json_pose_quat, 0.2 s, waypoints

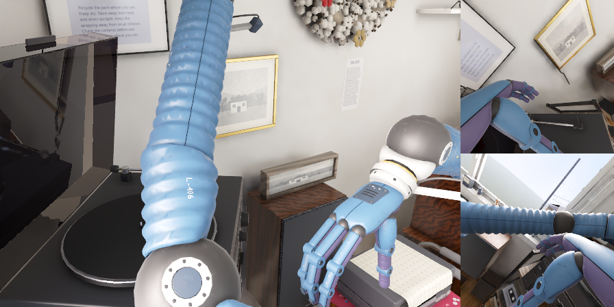R 394 230 1368, -12 25 -96, 1 97 25, 116, tips 15 -27 139, 23 111 142, 6 111 142, -10 112 137. L 840 251 1548, 0 0 -100, -100 0 0, 116, tips 15 27 139, 23 -111 142, 6 -111 142, -10 -112 137. Camera 142 578 1741, 80 -46 -38, -50 -86 -1
{"right": {"position": [0.394, 0.230, 1.368], "rotation": [0.060, 0.004, -0.990, -0.124], "gripper": 0.116, "thumb": [0.015, -0.027, 0.139], "index": [0.023, 0.111, 0.142], "middle": [0.006, 0.111, 0.142], "ring": [-0.010, 0.112, 0.137]}, "left": {"position": [0.840, 0.251, 1.548], "rotation": [0.002, 0.707, -0.707, 0.000], "gripper": 0.116, "thumb": [0.015, 0.027, 0.139], "index": [0.023, -0.111, 0.142], "middle": [0.006, -0.111, 0.142], "ring": [-0.010, -0.112, 0.137]}}

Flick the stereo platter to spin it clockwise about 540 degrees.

{"right": {"position": [0.394, 0.229, 1.369], "rotation": [0.060, 0.004, -0.990, -0.125], "index": [0.023, 0.112, 0.142], "ring": [-0.011, 0.111, 0.137]}, "left": {"position": [0.840, 0.250, 1.549], "rotation": [0.001, 0.707, -0.707, 0.000]}}
